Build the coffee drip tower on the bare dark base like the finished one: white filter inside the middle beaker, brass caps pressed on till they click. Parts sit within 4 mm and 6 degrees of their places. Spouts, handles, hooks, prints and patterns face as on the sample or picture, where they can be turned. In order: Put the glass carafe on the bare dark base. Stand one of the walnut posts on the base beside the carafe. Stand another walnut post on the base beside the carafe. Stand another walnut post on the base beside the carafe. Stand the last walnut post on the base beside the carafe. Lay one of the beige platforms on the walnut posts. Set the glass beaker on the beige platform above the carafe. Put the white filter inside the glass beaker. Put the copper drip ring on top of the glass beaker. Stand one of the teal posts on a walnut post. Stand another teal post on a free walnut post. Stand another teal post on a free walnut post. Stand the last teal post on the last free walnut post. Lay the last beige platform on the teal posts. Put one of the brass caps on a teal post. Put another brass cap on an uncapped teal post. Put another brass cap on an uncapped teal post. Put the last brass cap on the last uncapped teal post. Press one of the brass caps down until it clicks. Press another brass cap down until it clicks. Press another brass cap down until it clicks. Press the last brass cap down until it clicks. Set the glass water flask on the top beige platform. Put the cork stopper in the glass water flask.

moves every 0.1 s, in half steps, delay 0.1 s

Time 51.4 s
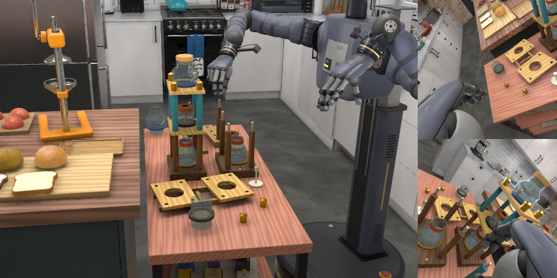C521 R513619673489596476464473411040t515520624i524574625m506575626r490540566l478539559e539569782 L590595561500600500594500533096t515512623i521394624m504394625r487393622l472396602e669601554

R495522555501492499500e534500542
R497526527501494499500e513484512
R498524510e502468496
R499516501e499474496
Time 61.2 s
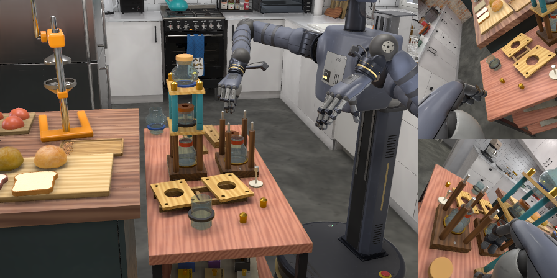C521 R523638676490596476468474409036t514522625i524572626m507572625r490540566l479539559e544582788 L590609561500600500594500533096t515512623i521394624m504394625r487393622l472396602e669616555

hold
hold
hold
hold
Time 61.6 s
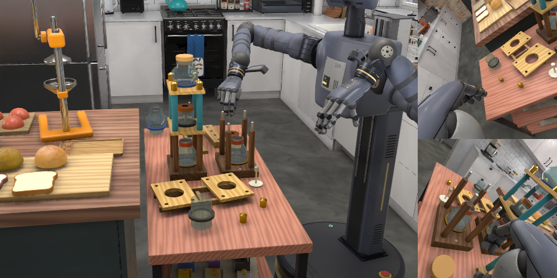C521 R523640676490596475469473409036t514522625i524572626m507572625r490540566l479539559e544585788 L590611561500600500594500533096t515512623i521394624m504394625r487393622l472396602e669617554

R501490486500504500500t501499500
R503476470501506499500t501496500i500503500m500503500
R507460451503510497500
R507446432503516497500
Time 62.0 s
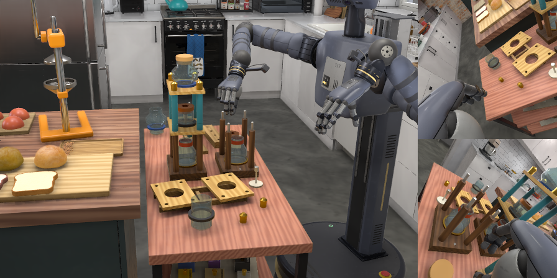C521 R523637673490597476466474410038t515521625i524573626m507573625r490540566l479539559e542584785 L590611561500600500594500533096t515512623i521394624m504394625r487393622l472396602e669618554

R506442420503518495500
R504444414503518495500e462448403
R500452409504518496500e468448392
R496460405504518496500
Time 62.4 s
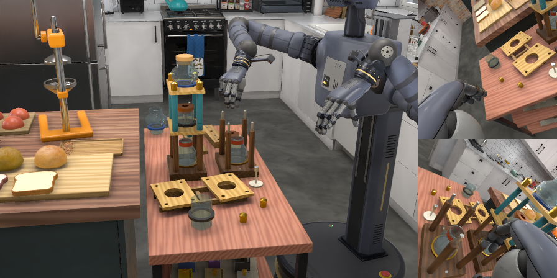C521 R524625656491598480454478414043t515518625i524575626m507575625r490540566l479539559e533575767 L590611561500600500594500533096t515512623i521394624m504394625r487393622l472396602e669618554

R495474401504520496500
R493486399503520497500
R492498398503520497500
R493508399504520496500
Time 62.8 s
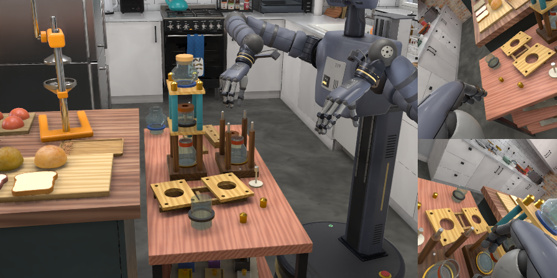C521 R523619634491599485441483421043t515518625i524575626m507575625r490540566l479539559e528568741 L590611561500600500594500533096t515512623i521394624m504394625r487393622l472396602e669618554

R496522402504522496500
R499536405504524496500
R502552412503524495500
R506564420503522495500e526544397
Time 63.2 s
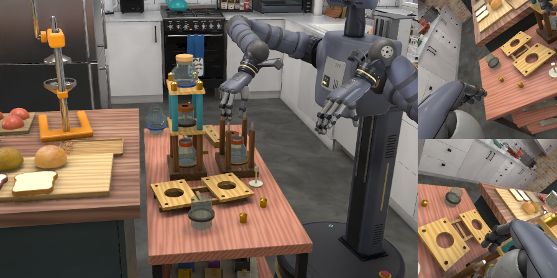C521 R522623612493599491428489432043t515518625i524575626m507575625r490540566l479539559e531569714 L590611561500600500594500533096t515512623i521394624m504394625r487393622l472396602e669618554

R506574428504522496500e524578406
R508580437504524496500e528600414
R509588447504524496500e534608427
R507592456504522496500e542596433
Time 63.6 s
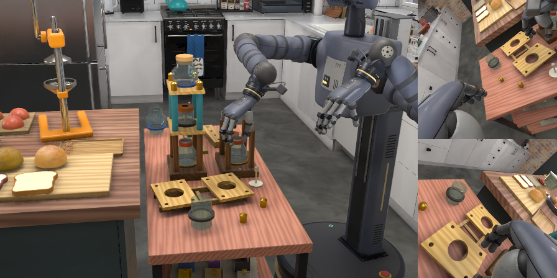C521 R524639596497600495416495445043t515518625i524575626m507575625r490540566l479539559e537585692 L590611561500600500594500533096t515512623i521394624m504394625r487393622l472396602e669618554

R503588470504520496500e541570450
R501578483503518497500
R500558494501512499500
R499536499500506500500e512524492
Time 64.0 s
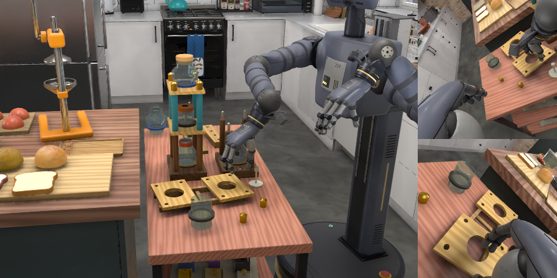C521 R526658588500600499409500459043t515518625i524575626m507575625r490540566l479539559e546601680 L590611561500600500594500533096t515512623i521394624m504394625r487393622l472396602e669618554

R499518501500502500500e506518495
Re501510499
hold
hold
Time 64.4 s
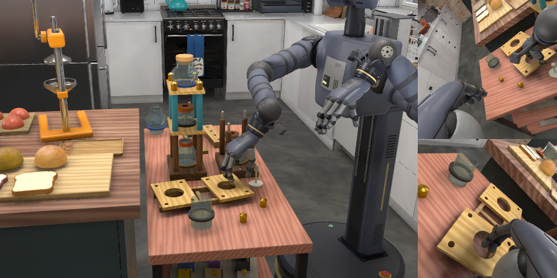C521 R526663588500600500408500462043t515518625i524575626m507575625r490540566l479539559e548605679 L590611561500600500594500533096t515512623i521394624m504394625r487393622l472396602e669618554

R500508500t500506500i500495500m500496500
R501516501t500507500i500494500m500495500
R500520503i500494500m500495500
R499522501501500501500t500505500i500494500m500495500
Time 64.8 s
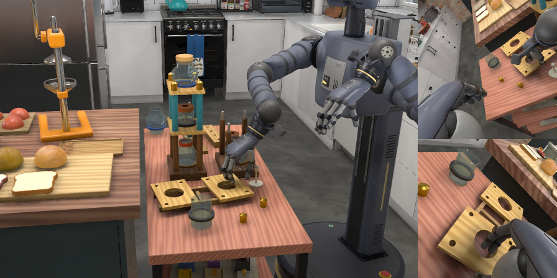C521 R526664588500600499408500462035t515522625i524572626m507572625r490540566l479539559e548606679 L590611561500600500594500533096t515512623i521394624m504394625r487393622l472396602e669618554

R499518501t500505500i500494500m500495500
R500510500t500505500i500494500m500495500
R500506500t499505500i500493500m500495500
Rt500500499i500499499m500495500
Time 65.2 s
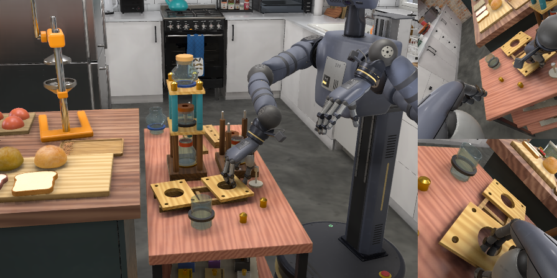C521 R526668589500600500408500462023t515528625i524565626m507566625r490540566l479539559e549608679 L590611561500600500594500533096t515512623i521394624m504394625r487393622l472396602e669618554

Rt500505499i499496499m500499500
Rt501514496i498493498m499496498r500500498l500501499
Rt502522493i498489497m499493496r500500497l500500497
Rt502524492i498488496m499491496l501500497
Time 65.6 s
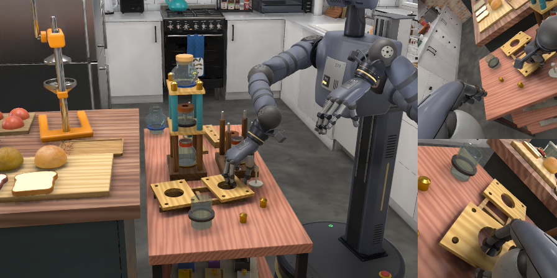C521 R526668588499600500408500462021t515528625i524563626m506564625r490540565l479539559e549608679 L590611561500600500594500533096t515512623i521394624m504394625r487393622l472396602e669618554

R500500500i498487496r500500497l501500497
R500496500t503522493r500500497
R500482500l500500498
R501462501500502500500r500500497l500500498
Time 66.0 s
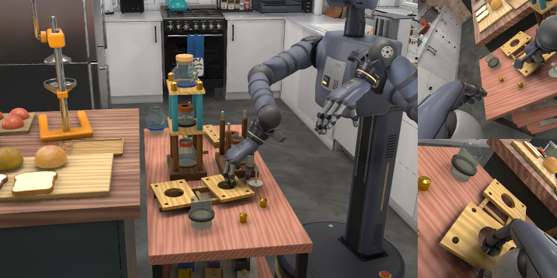C521 R526668588500600500408500462020t515529624i523563626m506564625r491540561l479539555e549608679 L590611561500600500594500533096t515512623i521394624m504394625r487393622l472396602e669618554

R506434500500504500500
R511412498500504500500r500501497l500501498
R520402498500504500500
R524398500500506500500
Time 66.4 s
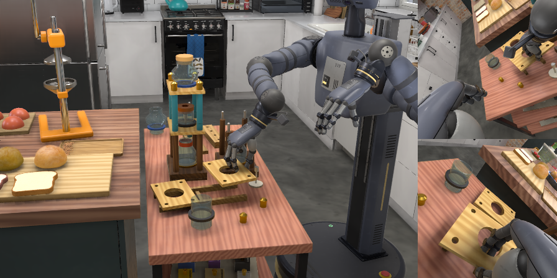C521 R527652588500600500407500464020t515529624i523563626m506564625r491540558l479540553e547600679 L590611561500600500594500533096t515512623i521394624m504394625r487393622l472396602e669618554

R525398507500508500500r499501499l500501499e501450499
R525400516500506500500
R522406531500506500500e489434518
R517416549500508500500r500502499l500501499e481424533
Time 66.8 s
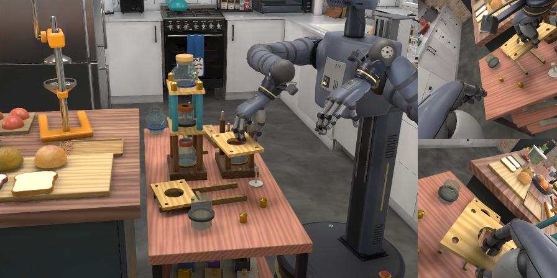C521 R532633590500600500405500468020t515529624i523563626m506564625r490541557l478541552e547589679 L590611561500600500594500533096t515512623i521394624m504394625r487393622l472396602e669618554

R511438570501510499500e473432548
R508458587501510499500e466440565
R503476599500510500500e461448580
R501490606501510499500
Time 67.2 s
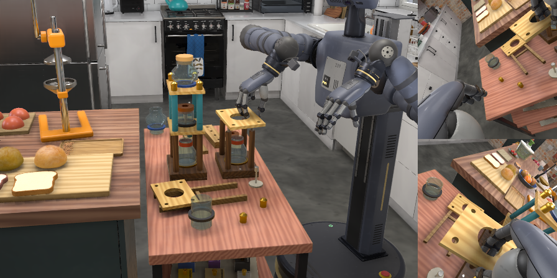C521 R536618604500600500403500475020t515529624i523563626m506564625r490543556l478542551e541573690 L590611561500600500594500533096t515512623i521394624m504394625r487393622l472396602e669618554

R501500603501510499500
R501504595501510499500
R500512572501510499500
R499518547501508499500
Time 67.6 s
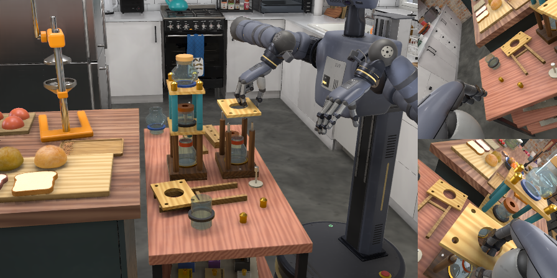C521 R536617628500600499401500483020t515529624i523563626m506564625r490543556l478542551e533569707 L590611561500600500594500533096t515512623i521394624m504394625r487393622l472396602e669618554

R500526524503506500500
R501526507
R501518499
hold
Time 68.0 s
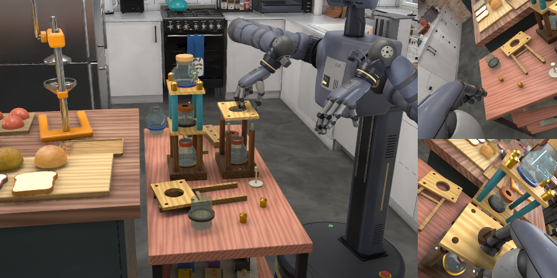C521 R536621633500600500401500487020t515529624i523563626m506564625r490543556l478542551e531571711 L590611561500600500594500533096t515512623i521394624m504394625r487393622l472396602e669618554

hold
hold
R500504500496500501500
R500508500493500504500
R499510501
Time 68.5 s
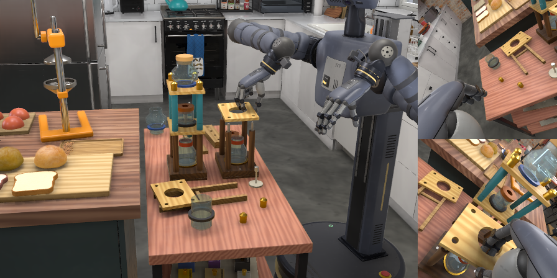C521 R536623632500600499401499487020t515529624i523563626m506564625r490543556l478542551e531571711 L590611561500600500594500533096t515512623i521394624m504394625r487393622l472396602e669618554

R499512501497500503500
R500512500
R500510500
R501508501
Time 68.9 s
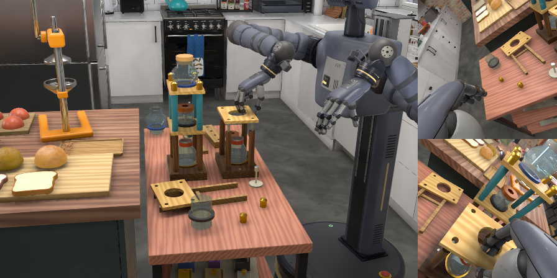C521 R536625632498600497401497487020t515529624i523563626m506564625r490543556l478542551e531573712 L590611561500600500594500533096t515512623i521394624m504394625r487393622l472396602e669618554

R501506501
hold
Rt502521493
hold
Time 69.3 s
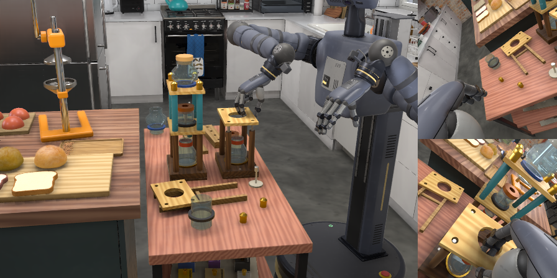C521 R536627633498600497401497487020t515529624i523563626m506564625r490543556l478542551e530573712 L590611561500600500594500533096t515512623i521394624m504394625r487393622l472396602e669618554

hold
R500508500
R500518500
R500522500
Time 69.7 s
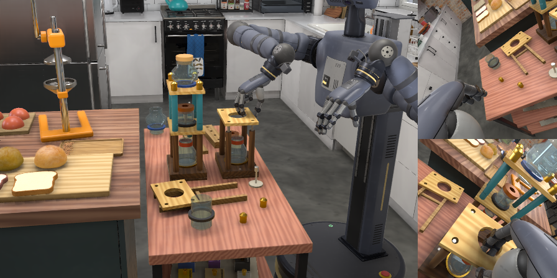C521 R536628632498600497401497487020t515529624i523563626m506564625r490543556l478542551e530574712 L590611561500600500594500533096t515512623i521394624m504394625r487393622l472396602e669618554

R499522501
R501518501
R501512501
R500506500
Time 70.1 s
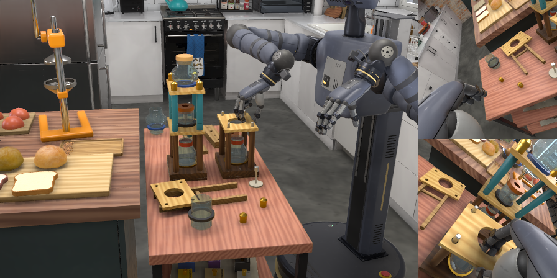C521 R536632633498600497401497487020t515529624i523563626m506564625r490543556l478542551e530576711 L590611561500600500594500533096t515512623i521394624m504394625r487393622l472396602e669618554

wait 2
R500500500t502516495i499490497m500493497
R500498500t501506499i500497499m500498499
Rt500499500i500501500m500501500
R500496500t500498500i500502500m500502500
R500482500t500497500i499503500m500503500
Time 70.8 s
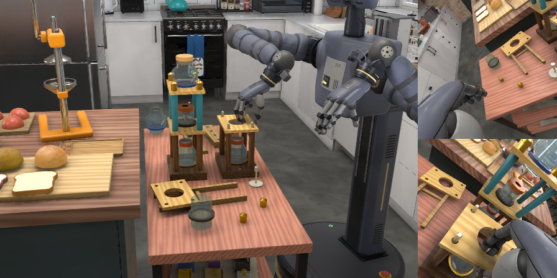C521 R536633633498600497401497487022t515528625i524564626m506565625r490543556l478542551e530576711 L590611561500600500594500533096t515512623i521394624m504394625r487393622l472396602e669618554

R500464500t500496500i499504500m500504500
R500446503t500495500i500507500m500505500r500498504l500498504
R500436503i501505499r500499503l500499503
R500444500r500498507l501498506
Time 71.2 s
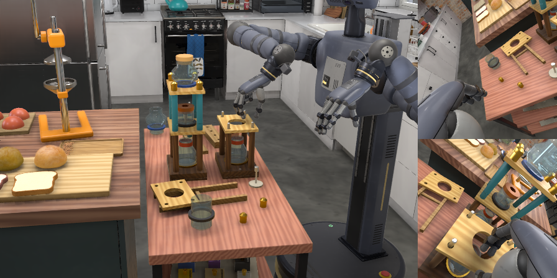C521 R536627632498600497401497487029t514525624i523568626m506569625r490543556l478542551e531573712 L590611561500600500594500533096t515512623i521394624m504394625r487393622l472396602e669618554

R500460500t501499500r500500504l500500503
R500480500r500500504l500500503
Rr500500502l500500502
Rr500500502
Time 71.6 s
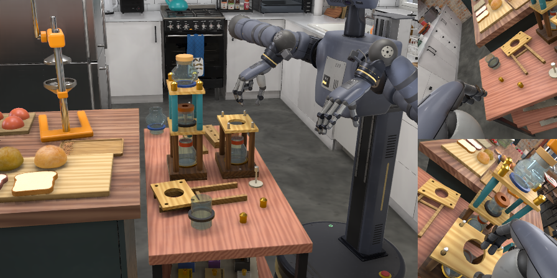C521 R536616633497600497401497487035t515522624i524572625m506572625r490541563l478540557e532568713 L590611561500600500594500533096t515512623i521394624m504394625r487393622l472396602e669618554

hold
Rr500499501l501500501
Rr500499501
Rr500499501l500499501 B500500495
Rl500499501 B500500481
L499500501 B500500463
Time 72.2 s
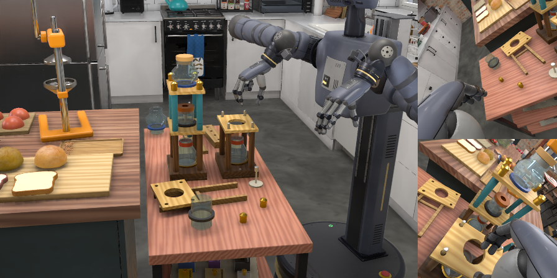C521 R536616633497600497401497487035t515522624i524572625m506572625r490540566l479540559e532568713 L589611561500600500594500533096t515512623i521394624m504394625r487393622l472396602e668618554

R497500505500502500500 B500500452
B500500453
B500500465
B500500484
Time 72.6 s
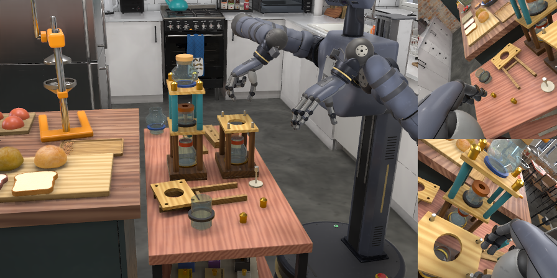C521 R529617648497600497400497501035t515522624i524572625m506572625r490540566l479539560e536568727 L573611569500600500598500520096t515512623i521394624m504394625r487393622l472396602e651618552

R503500495
L503500497
hold
hold
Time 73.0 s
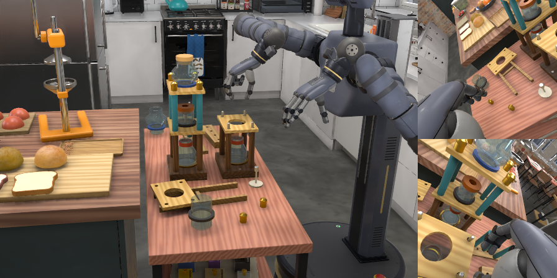C521 R528617650497600497400497504035t515522624i524572625m506572625r490540566l479539560e537568730 L570611571500600500598500518096t515512623i521394624m504394625r487393622l472396602e647618552

hold
hold
hold
hold
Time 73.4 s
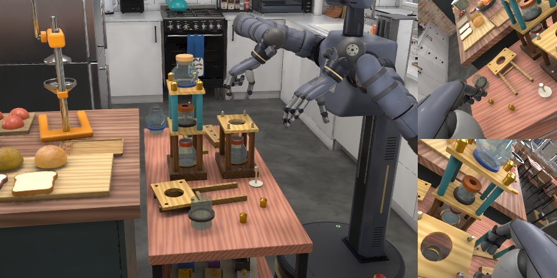C521 R528617650497600497400497504035t515522624i524572625m506572625r490540566l479539560e537568730 L570611571500600500598500518096t515512623i521394624m504394625r487393622l472396602e647618552

Li498500500m500512501r500507501l500501501
Li496500500m500543488r500533498l502518507
Li495500500m501558464r502561474l505549500
Lm502543455r502554453l507562474
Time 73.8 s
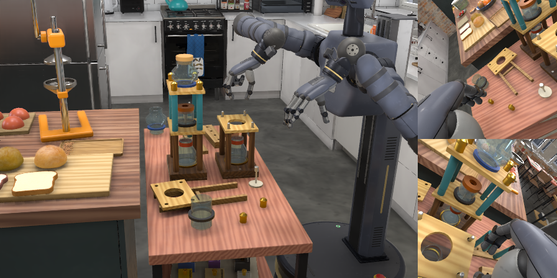C521 R528617650497600497400497504035t515522624i524572625m506572625r490540566l479539560e537568730 L570611571500600500598500518094t515512623i519394624m504412625r487405623l472400605e647618552

Li498500500m502519466r504530452l505543454
Lr502507473
Lm500502493r500501492l501500480
Lm500501495r500500495
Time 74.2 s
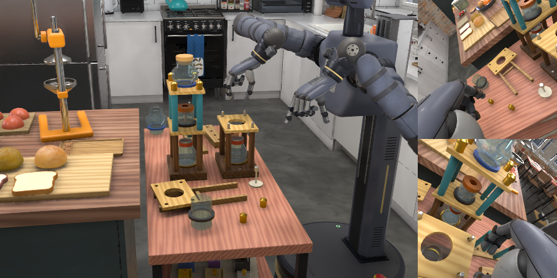C521 R528617650497600497400497504035t515522624i524572625m506572625r490540566l479539560e537568730 L570611571500600500598500518072t515512623i516395624m506456579r490460572l478462567e647618552

R499502508 L496502498499502501500t500493501i500507501l500500496
R496504525500498500500 L483508493494508502500t500488501i500511501
R492508548501494499500 L470514487491516505500t500490501i500508501l500500499
R487512573501490499500 L453520480488522508500t500494500i500506500
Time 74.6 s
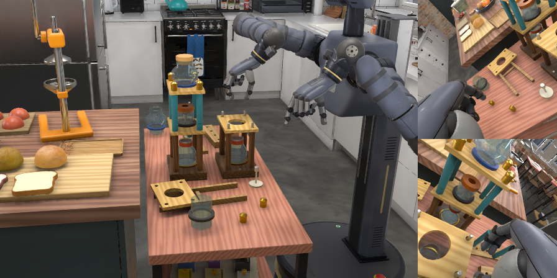C521 R528617652497600497400497503035t515522624i524572625m506572625r490540566l479539560e537568732 L569612571499600499599501516065t515508624i515399625m506457574r490460567l479461560e647618552

R485514591501488499500 L443526475485526508500t500497501i500505501r500500499
R484514600501488499500 L441528475484528509500t500487501i500515501m500500498r500499498l500500499
R486516601501488499500 L439528474482530510500t500496500i500504500m500499500r500500499l501500500
R486518601503488497500 L439528471481530512500t500488500i500510500m500500498r500500498l500500499
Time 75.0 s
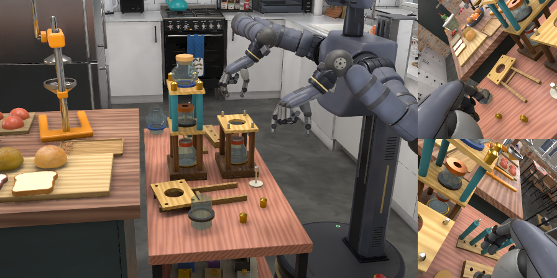C521 R525620671498600498400498494035t515522624i524572625m506572625r490540566l479539560e536571754 L556618565493599489600507495048t515497625i516411626m506457574r490460566l479461559e647617552

R486516598503490497500 L439528471482530510500t500505499i500493499m500500501r500500501l500500501
R485514594501490499500 L439528474484530512500
R488512580501490499500 L441528472484530512500e492464491
R491510556501492499500 L441528472484528512500e488452489
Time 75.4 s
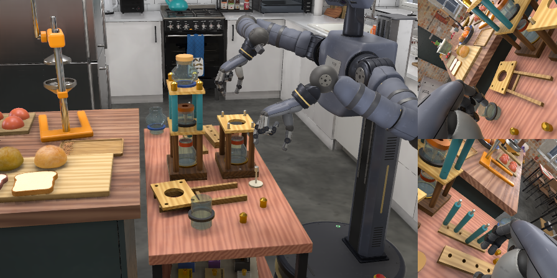C521 R521624693499600499401499486035t515522624i524572625m506572625r490540566l479539560e544576779 L542624558482596479595512471046t515495625i515411625m506457574r490460566l478461559e645612550

R495506534501496499500 L444528470484528512500e476482494
L442528468484528512500e459530502
R499500501 L439530471484528512500
L441530472484530509500
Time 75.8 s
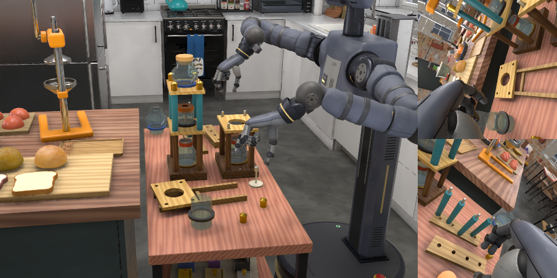C521 R520625702500600500402500482035t515522624i524572625m506572625r490540566l479539560e549579788 L531629552471592473587514452050t515497624i515409625m506457574r490460566l478461560e640610549

L444530473481530509500
L444528473482530510500
L444528473482530510500
L444530473482528510500
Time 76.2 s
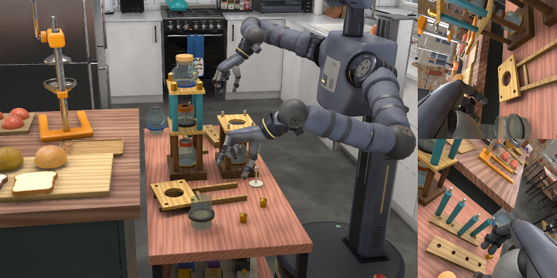C521 R520625702500600500402500482035t515522624i524572625m506572625r490540566l479539560e549579788 L517636546458586470573512432050t515497624i515409625m506457574r490460566l478461560e626621552

L446530473482528510500
L451530474482530510500
L459528478482530510500
L471528483484528509500
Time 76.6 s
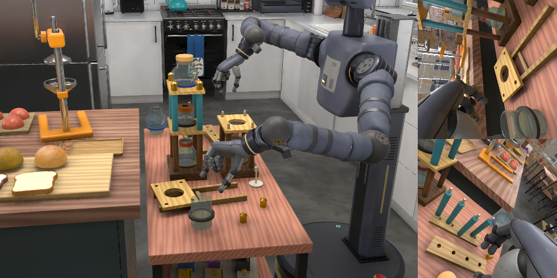C521 R520625702500600500402500482035t515522624i524572625m506572625r490540566l479539560e549579788 L503643539443577471552507415050t515497624i515409625m506457574r490460566l478461560e611626557

L484526491485522508500
L492524497491514505500
L499518499494506502500
L501508499
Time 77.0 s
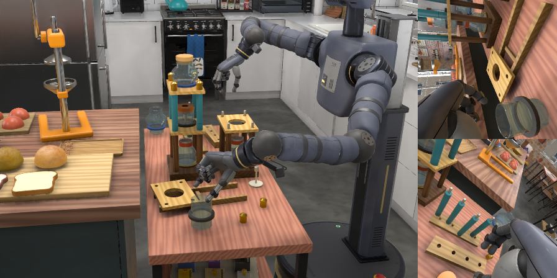C521 R520625702500600500402500482035t515522624i524572625m506572625r490540566l479539560e549579788 L498649537435571475537501407050t515497624i515409625m506457574r490460566l478461560e604626560

hold
hold
hold
L500508500t500494500i500506500
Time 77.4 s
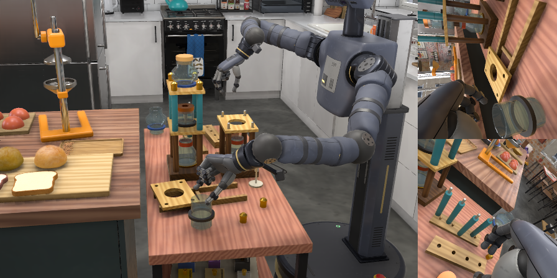C521 R520625702500600500402500482035t515522624i524572625m506572625r490540566l479539560e549579788 L498650537434571474536500407050t515497624i515409625m506457574r490460566l478461560e604627561

L500518500
L499522501501500499500t500494500i500506500
L497522500t500495500i500506500
L500516500t500495500i500506500
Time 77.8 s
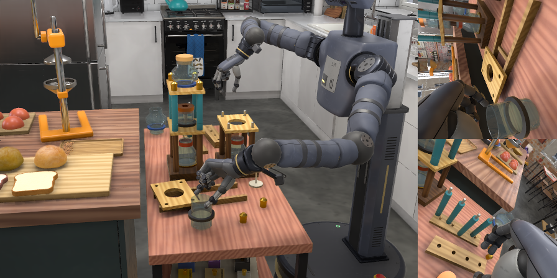C521 R520625702500600500402500482035t515522624i524572625m506572625r490540566l479539560e549579788 L498654537434571475536500407040t515491624i516415625m506457574r490460566l478461560e604628561

L501512499t500496500i500506500
Lt500497500i499500500
Lt500499500i500502500
Lt501495500i501506500m500500499r500500498l500500499
Lt501491499i501511499m500500497r500500497l501500497
Lt502489499i501512499
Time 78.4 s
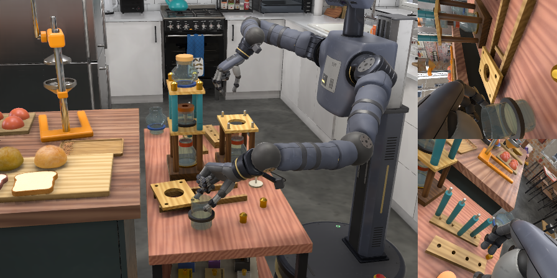C521 R520625702500600500402500482035t515522624i524572625m506572625r490540566l479539560e549579788 L498656536434571475536500407035t514488624i515419625m506457574r490460566l478461560e604629562

L500498500t502488499i501513499m500500497r500500497l501499497
L501482501500504500500m500500497r500500497l501499497
L504464507501508501500t501488499m500500497r500500497
L508444527501514501500m500500497r500500497l500500498
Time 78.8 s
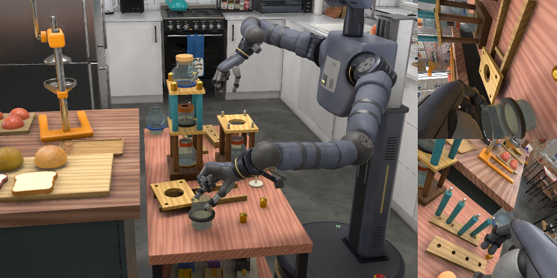C521 R520625702500600500402500482035t515522624i524572625m506572625r490540566l479539560e549579788 L498656537435571475536500407034t515487624i515421625m506456570r490460563l479460556e604628562

L517432552500520500500
L526430571500522500500t500487499m500500497r500499497l500500498
L529436581500522500500
L529440584500522500500m500500497l500499498e523490487
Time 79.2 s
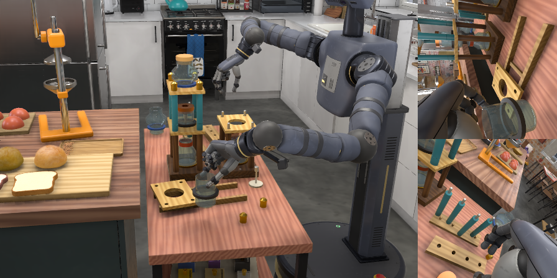C521 R520625702500600500402500482035t515522624i524572625m506572625r490540566l479539560e549579788 L501643545432571483524500403034t516488624i515421626m506456567r490460559l479460554e606626559

L529442587500520500500m500499498r499499498
L530442588500520500500
L529440587503522500500
L528438585503522500500t499487499m500499499r500498499l500499499
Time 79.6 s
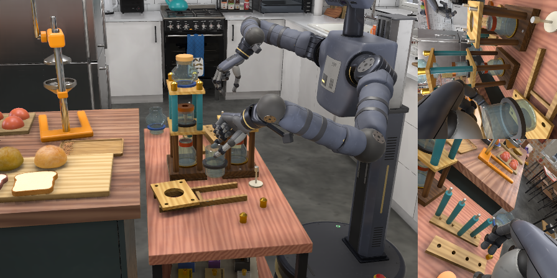C521 R520625702500600500402500482035t515522624i524572625m506572625r490540566l479539560e549579788 L508629567430571495507499400034t516487624i515421626m506456564r490458556l478459552e610624557

L528438585500522500500
L528438585500522500500
L529440587501522499500
L530444588501522499500
